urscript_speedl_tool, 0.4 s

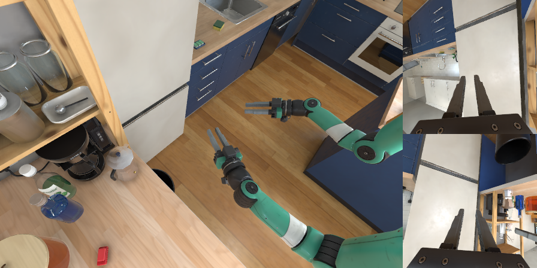R 296 629 527, -89 41 22, -24 0 -97, 28. L 126 572 354, -32 21 93, -95 0 -32, 20. Base. Camera 1763, 12 85 51, 99 -14 0

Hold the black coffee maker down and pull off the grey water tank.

speedl(in_tool([0.000, 0.000, 0.000, 0.00, 0.00, 0.00]), a=5) # right
rq_move(167) # right
speedl(in_tool([0.000, 0.000, 0.000, 0.00, 0.00, 0.00]), a=5) # left
rq_move(192) # left
set_base([0.140, -0.035, 0.300])
